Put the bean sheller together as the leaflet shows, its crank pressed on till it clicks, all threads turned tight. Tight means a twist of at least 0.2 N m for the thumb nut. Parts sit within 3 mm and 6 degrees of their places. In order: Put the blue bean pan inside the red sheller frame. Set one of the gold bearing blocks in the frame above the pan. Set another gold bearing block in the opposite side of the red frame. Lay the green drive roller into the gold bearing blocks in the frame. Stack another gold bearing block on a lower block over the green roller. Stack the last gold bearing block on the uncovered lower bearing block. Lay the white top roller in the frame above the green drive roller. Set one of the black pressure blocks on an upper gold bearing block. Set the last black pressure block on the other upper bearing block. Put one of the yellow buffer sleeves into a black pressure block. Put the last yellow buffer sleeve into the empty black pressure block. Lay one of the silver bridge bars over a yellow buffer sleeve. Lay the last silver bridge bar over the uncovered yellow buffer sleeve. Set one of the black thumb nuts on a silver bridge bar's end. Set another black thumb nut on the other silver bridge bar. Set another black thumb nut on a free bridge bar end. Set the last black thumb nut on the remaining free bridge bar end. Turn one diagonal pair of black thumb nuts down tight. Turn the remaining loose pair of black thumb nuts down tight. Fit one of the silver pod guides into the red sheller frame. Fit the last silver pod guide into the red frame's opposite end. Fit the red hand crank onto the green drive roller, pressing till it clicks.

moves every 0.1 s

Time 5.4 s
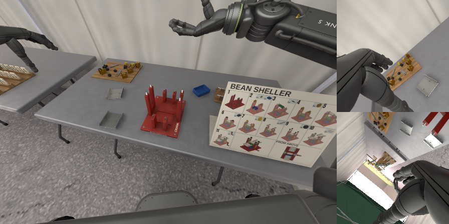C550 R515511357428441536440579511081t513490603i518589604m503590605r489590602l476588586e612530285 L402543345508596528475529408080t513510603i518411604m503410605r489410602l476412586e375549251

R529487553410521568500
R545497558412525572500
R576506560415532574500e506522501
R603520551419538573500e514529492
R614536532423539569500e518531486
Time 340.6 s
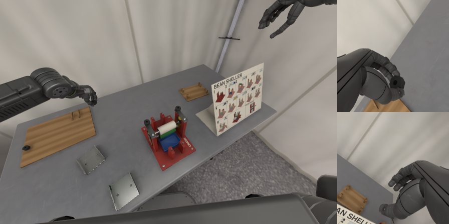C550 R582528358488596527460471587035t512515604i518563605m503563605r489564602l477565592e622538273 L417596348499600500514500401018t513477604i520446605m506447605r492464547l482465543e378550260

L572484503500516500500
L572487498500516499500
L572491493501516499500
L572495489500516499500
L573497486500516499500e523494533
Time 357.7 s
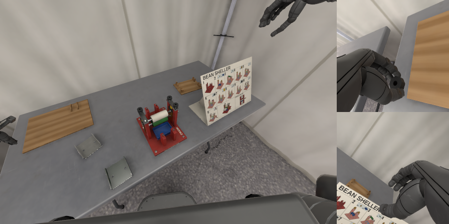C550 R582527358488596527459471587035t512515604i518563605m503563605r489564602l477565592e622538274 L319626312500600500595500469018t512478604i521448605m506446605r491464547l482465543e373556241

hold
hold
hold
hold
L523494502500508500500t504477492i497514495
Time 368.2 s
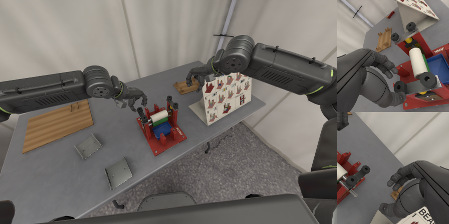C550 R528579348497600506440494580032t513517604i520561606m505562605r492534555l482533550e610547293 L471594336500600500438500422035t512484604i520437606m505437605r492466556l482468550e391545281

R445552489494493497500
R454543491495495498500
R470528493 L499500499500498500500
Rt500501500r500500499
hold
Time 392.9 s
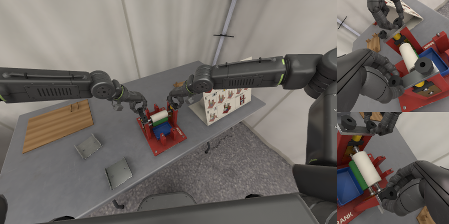C550 R512601345502600499423502564018t512525604i520555605m505556605r492534551l483533546e595533302 L470601338498600499417497444017t515474604i520445605m504444604r492466551l482466546e396532283

R499498500501565501500r500500498l500500498 L501499500501567497500
R499498501502568501500r500500498e463494518 L501499499500571497500t498476490r500499498l500500498e522537526
R499499500501571500500r500500498l500501498e446480519 L501499499499573497500
R500499500501570500500t504520493i499490497m499490496e432464514 L502499499499572498500t497481492i499510497m501508497l500500499e544512536
R500498500501554499500t501508498i500496499m500496499r500501500l501500500e439463507 L502498499499555498500t499492498i500504499m500503499r500500501l500500501e539501529
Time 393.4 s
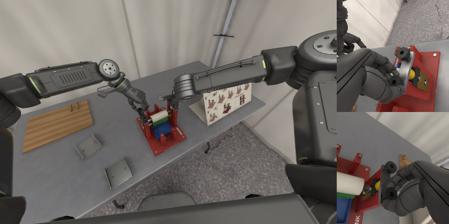C550 R511601345499600498503502600018t512524604i520554605m505556605r492534549l482534544e580528308 L469601338499600500406499534017t515475604i520446604m504444604r492465548l482466543e403546292

R501498500501533499500t500499500i500501500m500501500r500500501l500500501e457473502 L503498499500534498500t501500500i500499500m500499500
R501498499501515499500i500502500 Lt501500500i500498500r500501501
Rt501499500i500503500m500502500l500500501 Lt500501500i500497500m500498500
R501499499500502499500t501499500i500503500m500502500 Lt500501499i500497500m500497500
Rt501497500i500504500m500504500 Lt499501499i500497500m500497500
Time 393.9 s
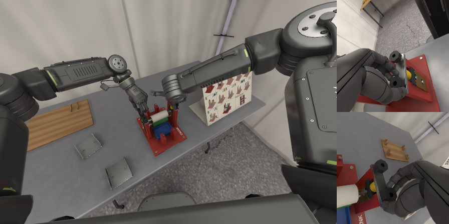C550 R512601345500600500532500595024t511522604i520557605m505558605r492534550l482534545e570521308 L470601338500600500420500560023t517479604i520443605m504442604r492466549l482466544e410545296

Ri500502500m500503500 Lt499501499i500499500m500499500
Rm500501500r500500501 Lm500501500
Rt500498500i500501500r500500502l500500501 Lm500501500
R501500498500498500500t501498500l500500503 L500499498500498500500
R501500499500480500500r500500502 L500500499500481500500t499499500e489494492
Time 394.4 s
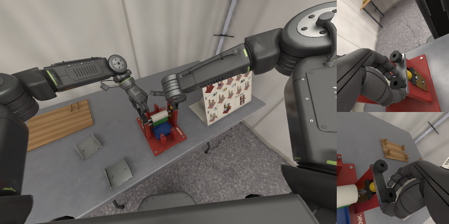C550 R512601345501600500531500595030t512518604i520560605m505560605r492533551l482534547e570521308 L470601338500600500419500559026t516480603i520442605m504442604r492466549l482466544e410545296

R500500499500459500500m500501500r500500502e533500491 L500500499500461501500
R500499498500441500500l500500501e549509488 L500499499500443501500
R500498498500432501500r500500502l500500501 L501498499500435500500t500501500i500499500r500500501
R501499498500430501500l500500501e552523487 L501498499501433499500
R501499498500431501500r500500502l500500501e541521488 L501499499501434498500
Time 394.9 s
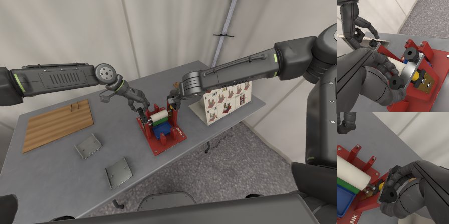C550 R512601345502600498453502588031t513518604i520560605m505561605r492533554l482534549e586524304 L470601338498600500401498486026t515480603i520441605m504442604r492466550l482466545e399537287

R501499500501440502500l500499501 L501498499501443498500t499502501m501499501r500500502l501501502
R500498501502451502500 L501498498501453498500t498502501i500499501m501498501r500500503l500501503
R499497502502461503500e513524500 L501498498500462498500i500498501m501498501r500500503e536438497
R499498501501465502500e513535503 L500498498500467499500t498500500r500499503l500500503e537447499
R500499499500463501500 L500499497499465500500t499500500m500499500r500500502l500500501e521473501
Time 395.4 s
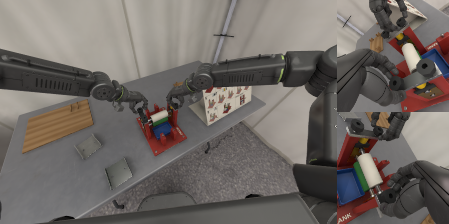C550 R511600345501600500410501543031t513518604i520560605m505561605r492533555l482533550e594532302 L470601338500600500427500432030t513482604i520439606m505440605r492466554l482467548e406515283

R501500499500455501500 L501500498499458500500t499500500r500500502l500500501e494511503
R500500499500446500500t500502500i500499500m500498500 L501499500501448499500t499497500i500503500m500502500l500500502e481539509
R499500499500438501500t500504500i500496500m500495500 L499498503502439499500t500495500i500506500m500504500e486546516
R499499498500435501500 L498496503503437499500t500495500
R499498497500450502500t500503500m500495500 L498497501503451500500t500496500i500505500m500499500
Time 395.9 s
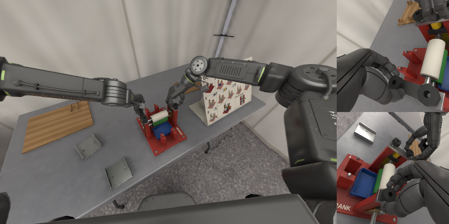C550 R512601345501600500405501469024t513520604i520557605m505557605r492533555l482533550e590546307 L470601338500600499491499400023t513479604i520444606m505442605r492466555l482467550e404524286

R500498497500473502500t500503500i500497500m500496500 L500498499502474500500t499500500i500502500m501500500
R500499498500508501500i499500500m500499500 L501499499501508500500t501488497i499506498m500505498r500500499l500500499
R500499499500538499500t501514497i499495499m500494498r500501498l501500499 L501499499500537500500t504477492i498510496m500511496r500500497l500500498
R500499499501559499500t502525491i498490497m499490495r500500497l501500498e531478482 L500499498499557500500t504474491i498511496m499511496l501500498e471510479
R500499499501568500500t503527489i499487496m499487494 L499499498500565500500t503479493i499509497m500507498l501500498
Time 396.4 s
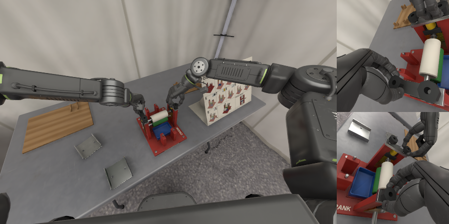C550 R512601345502600500400502495018t512524604i519555605m505554604r492534553l482533548e592546306 L470601338499600498466498406019t513476604i519445605m505444604r492466553l482467548e401527285

R499499498501567501500t504528489i498486496m499487495r500500498l501500498 L500499499501564499500t503477491i499512496m500509497r500500498l501500498e482511487
R499498498500563502500t505526489r500500498l501500498e504463490 L500498500501560499500t503476490i498514496m500511496r500500498
R499499497500561502500i498486495r500500498e498476496 L500499501501559498500t503475489i498514495m499512495r500500498l500500498
R499499498500563502500t505525490m500489495r500500498l500500498 L500499501501561498500r500500498l500500498
R499499499501567501500t505521492i499488496m501490496r500500498l500500498 L501499500501565498500r500500498
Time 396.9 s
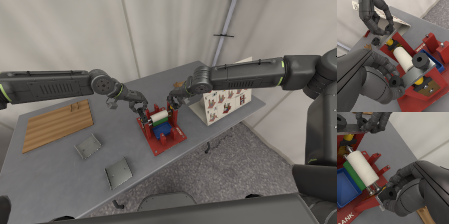C550 R512601345502600499432502574017t510525604i520555605m504554605r492533550l483533546e595534302 L470601338498600499407498462018t515476604i520446605m504445604r492466550l482467546e395535283

R499499499501570501500t505518494i498490497m501491496r499500498e468494516 L501498499500568498500
R499499499502572501500t506517494r499501498e454487519 L501498499500570498500t500475490m500509497r500499498l500499498
R499499499501572500500t506516495i498491497l500501499e437471518 L501499498500570498500e540519534
R499499499501563499500t503509498i499495499m500495499e434463512 L502498498500561498500t499485495i499507498m500505498r500500499l500500499e541504532
R500498499501544499500t500501500i500499500m500499500r500499501l500500501e447466505 L502498498500542499500t500498500i500501500m500501500r500501501l500501501
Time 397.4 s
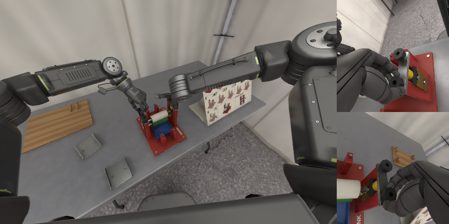C550 R512601345499600499511501599018t510523604i520555605m505554605r491534548l482534544e578527308 L470601338500600500410500543018t515477604i520446605m504445604r492466548l482466544e405546293

R500498499501514499500t500500499i501501500m500501500l500499501 L502498498500514500500t500501500i500499500m500499500l500500501e514493509
R500499499501480499500t501499500i501502500m500502500 L502499498500480501500i500498500m500498500l500500501e491491493
R500499499500453499500t502499500i500503500m500502500e533499489 L501499498500454502500t500500499i500498500m500497500
R500499498500436499500t501499500i500503500m500503500 L500499499500439501500t500500499i500497500m500497500
R500499498500431500500t502496500i500504500m500505500r500500501l501500501e552517485 L500498499500434500500t500502499i500496500e470474471
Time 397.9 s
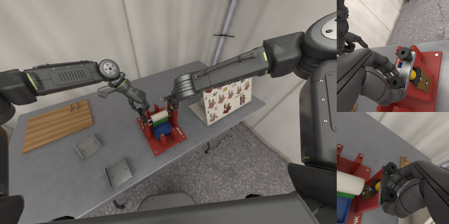C550 R511601345501600499480501598025t510520604i520558605m505558605r492533549l482533545e580522306 L470601338499600500401499514024t515480604i520443605m504442604r492467549l482466545e402541290

R501499498500431500500t502496500i500503500m500504500r500500502 L501499499500434499500t500503500
R502499499500435501500r500501504l500501503e532516490 L501499499501438499500t499503500m500499500r500500502l501501502e497450481
R502499501501445502500t501499500e522516494 L502499499501447498500t498501501i500499500m501498501r500499504
R500498501501454503500r500500502l500500503e518527499 L501498499501456498500i500499500l501501502
R499498501501461502500r500500502e516538503 L500498498500463498500t498500501m501498501r499500503l500500501e539439498
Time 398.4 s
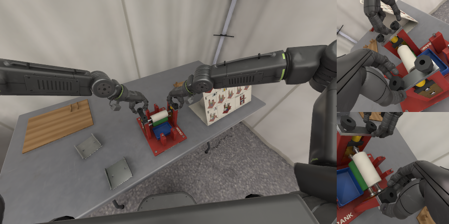C550 R512601345501600500416501554031t512517604i520561605m505561605r492534553l482533549e593528302 L470601338499600500419500441030t514482604i520440605m505440605r492466553l483467547e401523283

R500499500501462501500e513548505 L500498497499464499500l500500501e529459499
R501499499500455501500l500500501 L500499497499458500500m500499500r500500502l500500502e504498502
R501500499500447501500t501501501i500499501m500498500r500500501 L501499499500449500500t500498500i500501500m500502500r500500502l500500503e484532507
R499499499500439501500t501504501i500496501m500495500 L499498502502440500500t500494500i500504500m500505500e484547515
R498499498500434501500i500495500m500495500 L498497504503435499500m500501500
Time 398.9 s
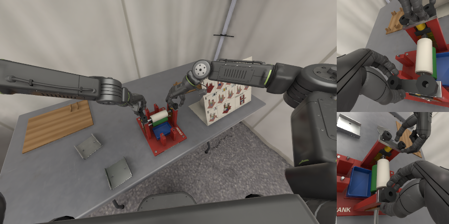C550 R512601346501600500400501490027t513519605i520559606m505558605r492533555l482533550e594545305 L470601337499600498470498404025t513479605i520441605m506441606r492467555l482467550e403521284

R498499498500446502500t500505500i500494500m500495500 L498497502503447499500t500494500i500504500m500499500
Ri499498500m500498500 Lt500499500m500501500
R500499498500501501500t500508498i499496499m500498499 L501498499501502500500t501490497i499504499m500506498r500500499l500500499
R500499499501533499500t501518495i499492497m500494497r500500498l501500498 L501499499500532500500t503479492i499508497m499512496r500500498l500500498e483503487
R500499499501556499500t502528490i498487495m499489495 L500500498500554500500t504470487i498513495m499515494r500500497l501500498e472509480
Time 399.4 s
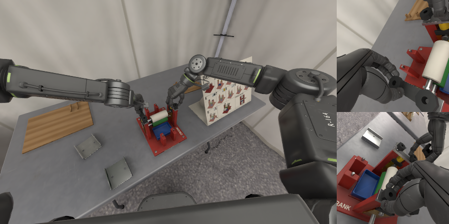C550 R511601345500600500406500466020t513522604i520554605m505555605r492533555l482533549e588549308 L470601338500600499494499400020t512476604i520445605m505443605r492467555l482467549e404526287

R499499499501567499500t503528489i498486495m499488495r500500497 L499500498500565500500t503472488i499512496m499513495l501500498e472509479
R499499499500567501500t503528488i498486495m499487494l501500498 L499499499500565500500m500514495r500500498l501499498
R499499499500564502500t503527489m500487495r500500498 L500499500501562499500t501475489r500500498l501500498e486517493
R500499498500562502500t502526489m500488495r500500498l500500498e502480495 L500498501501559498500i498512496m500515494r500500498l500500498
R500499499500564502500t501524491i497487496m500489496r500500498l500500498 L500499501501561498500r500500498l500500498
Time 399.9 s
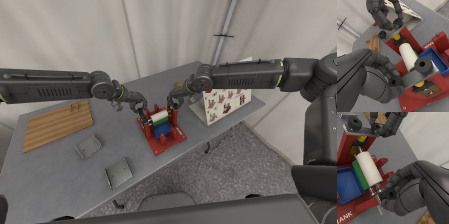C550 R512601345502600500419502558017t512524604i521553605m505555605r492533551l483533546e596537302 L470601338498600499417498445017t515474604i520446604m504444605r492467551l483467546e396531282

R500499500501568501500t502520493i498489497m500491497r500500498 L501499500501566498500t500476490i498510497m500513495r500500498l500500498
R500499500501571501500t503517495i498491498m500491497r500500498l500500498e469494516 L501499500500569498500
R500499500501573501500t504514496i499492498m500492498r500501498l500501498e455483519 L501499499499570498500t497477491m501511496r500499498l500499498
R500499500501573500500t503512497i498493498m500493498e437466518 L502499499499570498500t496478491i498510497e539520534
R501499500501565499500t502507498i499496499m500496499e432458513 L502499498499563498500t497486496i499506499m500507498r500500499l500500499e543506531
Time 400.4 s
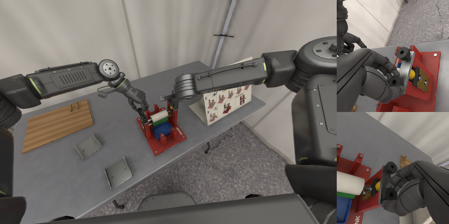C550 R511601345499600498501502600019t512523604i520554605m505555605r492534548l482534544e585532307 L470601338499600500406499533017t515475604i520446604m506444605r492466548l482466543e401546290

R501499499502546499500t500502500i500499500m500499500r500499501l500499501e445464506 L502498498500545499500t500497500i500501500m499501500r500501501l500501501
R501499499501526499500t501500500i501501500m500501500r500499501l500499501 L502498498500525500500t501500500i500499500m499499500e522493514
Rt501500500i500502500m500502500 Lt501500500i500498500m500498500
R501499499500504499500t501499500i500503500m500502500 Lt500501499i500497500m500497500
Rt500498500i500503500m500502500 Lt500501499i500496500m500497500
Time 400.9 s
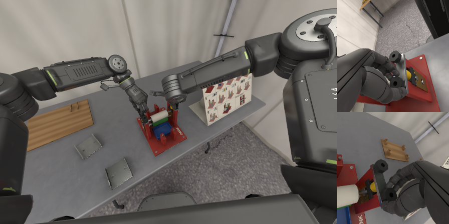C550 R512601345500600500532500595023t512521605i520556606m505558605r492533549l482533544e571523309 L470601338500600500420500560024t516479605i520444605m505442605r492467549l482467545e410544296

R501499499t500495500i500506500m500505500r500500502l500500501 L501500499t499502499m500497500
Rt501496500m500503500 L501500499500500500500i500499500m500499500
Rr500501504l500501503
R501500499500497500500t501499500l500500503 L500499499500496500500
R500500499500478500500r500501503e516499495 L500499499500478500500
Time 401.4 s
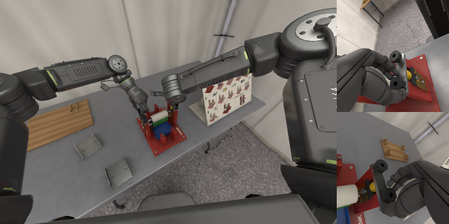C550 R512601345500600500530500595032t513517605i521561606m505561605r492534553l482533548e571523309 L470601338500600500419500558027t516481604i520442605m505440605r492467549l482467545e410544296

R500500499500456500500r499500503l500500503 L500499499500456500500t500499500e472491479
R500499498500439500500 L500499499500438500500t500501500i500499500r500500501l500500501
R501498497500431500500 L500499499500430500500t498502500i500498500m500499500r500500503e467474468
R501499497500430501500e547514485 L501498499501430499500l500499503
R501499499500432501500 L502498499501433499500m501499500l500500503
